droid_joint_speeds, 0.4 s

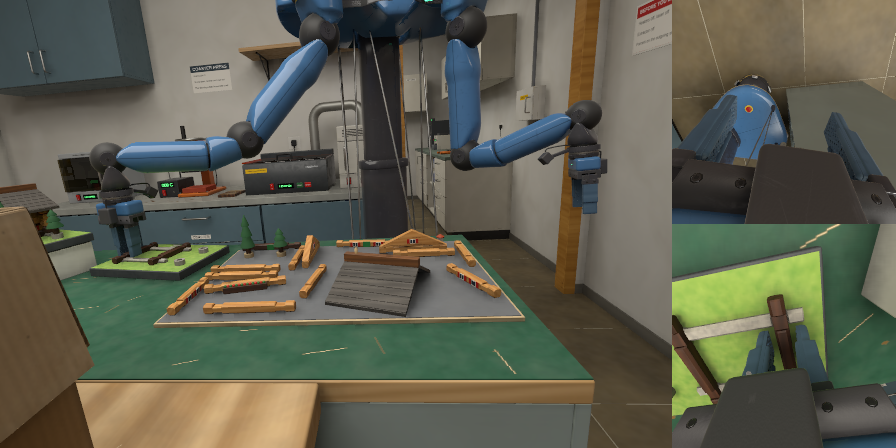R joints 69 37 56 0 -93 -46, 285 -742 40, 0 0 -100, -39 -92 0, 26. L joints 35 -5 118 0 -108 27, 352 405 57, 7 5 -100, 88 -47 4, 94. Torso joints 789. Base. Camera 1175 -316 271, -97 9 -23, 11 99 -7

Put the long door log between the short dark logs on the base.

[-0.01, -0.24, 0.80, 0.00, -0.55, 0.28, 0.73, 0.00, 0.00, 0.00, 0.00, 0.00, 0.00, 0.00, 0.000, 0.000, 0.000, 0.000]
